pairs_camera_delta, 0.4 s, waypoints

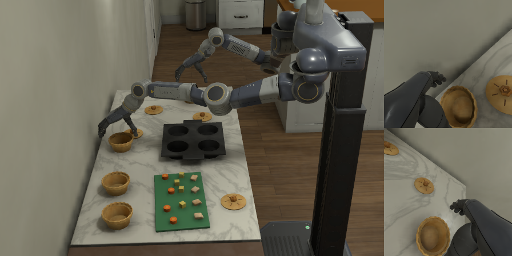R -2 -219 2244, 3 87 49, -99 -4 13, 96, tips 15 -19 119, 21 113 120, 4 114 122, -13 114 118, -28 111 97. L -286 23 1910, 3 87 50, 99 4 -13, 96, tips 15 19 120, 21 -112 120, 4 -114 121, -13 -114 118, -28 -111 98. Base. Camera 1021, -3 -87 -49

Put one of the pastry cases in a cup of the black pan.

R: position x=+16 y=+3 z=-5 rotation rx=-0.1 ry=-0.6 rz=-0.4 thumb thumb_x=+0 thumb_y=+0 thumb_z=+0 index index_x=+0 index_y=+0 index_z=-1 middle middle_x=+0 middle_y=+0 middle_z=-1 ring ring_x=+0 ring_y=+0 ring_z=+0 little little_x=+0 little_y=+0 little_z=+1 | L: position x=+16 y=+4 z=-4 rotation rx=-0.2 ry=+0.4 rz=+0.1 thumb thumb_x=+0 thumb_y=+0 thumb_z=+0 index index_x=+0 index_y=+0 index_z=+0 middle middle_x=+0 middle_y=+0 middle_z=+0 ring ring_x=+0 ring_y=+0 ring_z=+0 little little_x=+0 little_y=+0 little_z=+0 | base forward=+17 left=-5 turn_left=+0.0
